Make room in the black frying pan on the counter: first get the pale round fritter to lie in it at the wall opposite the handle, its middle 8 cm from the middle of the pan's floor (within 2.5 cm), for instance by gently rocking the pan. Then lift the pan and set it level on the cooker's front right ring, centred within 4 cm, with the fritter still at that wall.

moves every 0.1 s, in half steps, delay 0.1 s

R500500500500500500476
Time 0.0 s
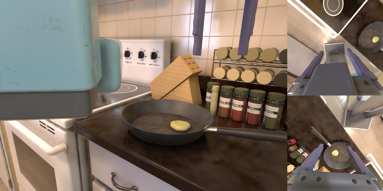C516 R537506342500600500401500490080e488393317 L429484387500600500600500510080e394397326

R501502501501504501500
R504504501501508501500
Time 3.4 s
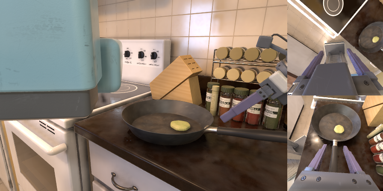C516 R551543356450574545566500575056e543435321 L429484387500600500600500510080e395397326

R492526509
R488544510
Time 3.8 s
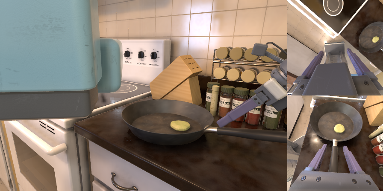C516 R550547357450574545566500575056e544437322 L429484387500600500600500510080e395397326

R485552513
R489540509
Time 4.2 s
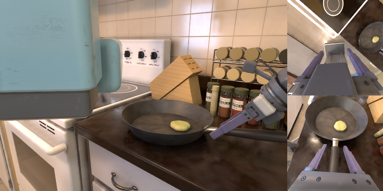C516 R548557359449574545566500575056e547444324 L429484387500600500600500510080e394397326

hold
hold
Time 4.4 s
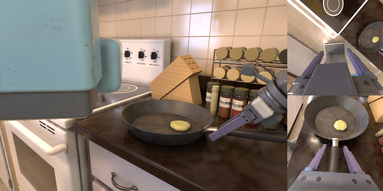C516 R547558360450574545566500575056e547445324 L429484387500600500600500510080e394397326

R499500499500500500460
R499500499500498500460
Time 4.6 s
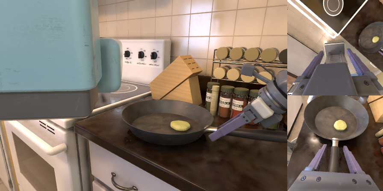C516 R547558360450574545566500575056e547445325 L429484387500600500600500510080e395397326

R500502500500500500461
hold
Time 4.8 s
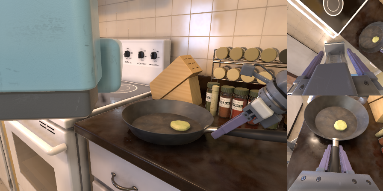C516 R547558360450574545566500575024e547445325 L429484387500600500600500510080e395397326

R500502500500500500500
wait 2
R499492501498500496500
R496480502495500493500
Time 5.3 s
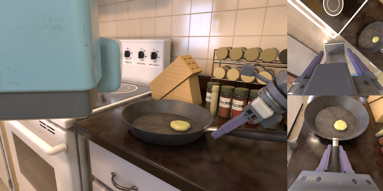C516 R547558360449574544566500575025e547445325 L429484387500600500600500510080e394397326

R493458505492500488500
R489438506489500482500
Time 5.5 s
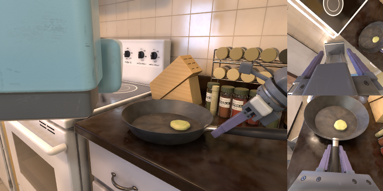C516 R547557360451575544566500575025e546443325 L429484387500600500600500510080e395397326

R483420509488498478500
R478414512486498474500
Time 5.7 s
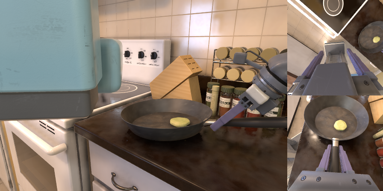C516 R546551360456580540566498575025e543436326 L429484387500600500600500510080e395397326

R475414515485498472500
R474422517486500474500
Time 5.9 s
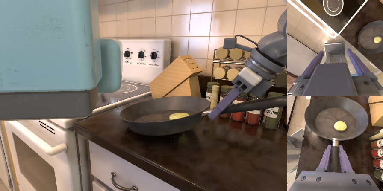C516 R544544362463585537566496575025e537427328 L429484387500600500600500510080e395397326

R477438514488500478500
R482454511492500485500
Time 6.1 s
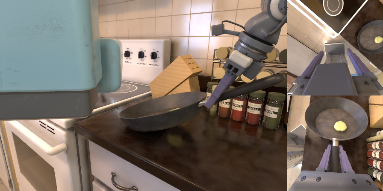C516 R542537363470590532565495576025e529418329 L429484387500600500600500510080e395397326

R489470506494500489500
R493478505495500493500
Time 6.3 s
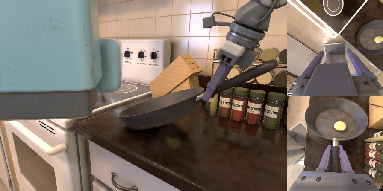C516 R540534364474592530565494576025e523413330 L429484387500600500600500510080e395397326

R493482505497500494500
R493484505
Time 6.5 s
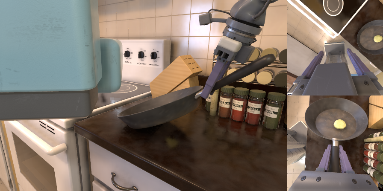C516 R540532364476593529565493576025e520411330 L429484387500600500600500510080e395397326

R494484503498500496500
R494486503498500496500
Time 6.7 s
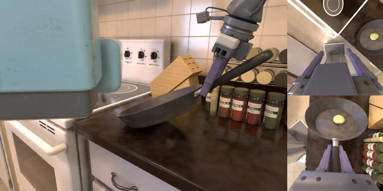C516 R539531365477593528565493576025e519410331 L429484387500600500600500510080e395397326

R496488502
hold
